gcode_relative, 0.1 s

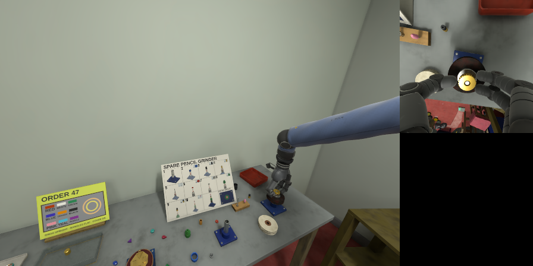R 854 -209 106, 0 0 -100, 70 -71 0, 37, tips 0 -30 159, 15 29 160, -15 29 160. Base. Camera 146 23 700, 89 28 -35, 30 -95 0

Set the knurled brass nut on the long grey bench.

G91 G1 X0.0 Y0.0 Z0.0 A0.0 B0.1 C-9.3 S37.2
